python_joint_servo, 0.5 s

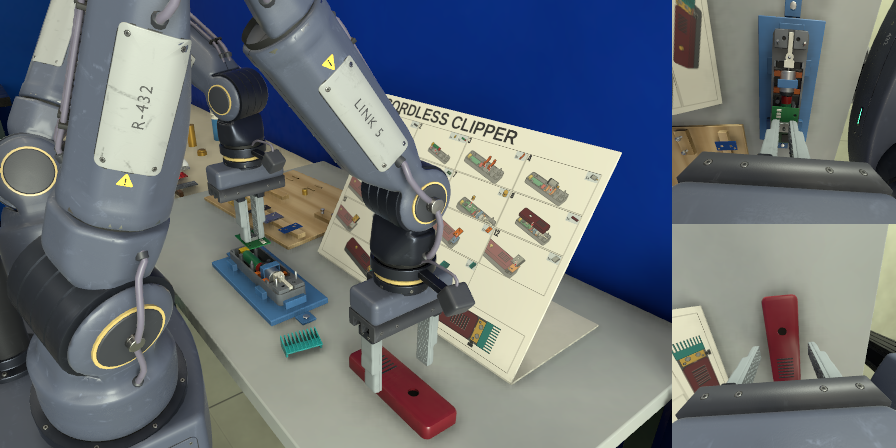R joints -14 18 -31 124 -17 37 89, 348 -299 40, 0 0 -100, -100 2 0, 68. L joints -3 31 35 120 -42 56 156, 337 55 79, 0 1 -100, -100 2 0, 13. Torso joints 533. Base. Camera 17 -665 469, 50 74 -44, 82 -57 -3
right.servo_j([-0.238, 0.311, -0.548, 2.156, -0.301, 0.638, 1.546])
right.gripper.move(0.068)
left.servo_j([-0.061, 0.540, 0.608, 2.089, -0.729, 0.973, 2.719])
left.gripper.move(0.013)
torso.move(0.533)
base.move(0.000, 0.000, 0.000)

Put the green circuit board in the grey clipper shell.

left.servo_j([-0.080, 0.588, 0.562, 2.112, -0.780, 0.904, 2.777])
left.gripper.move(0.008)
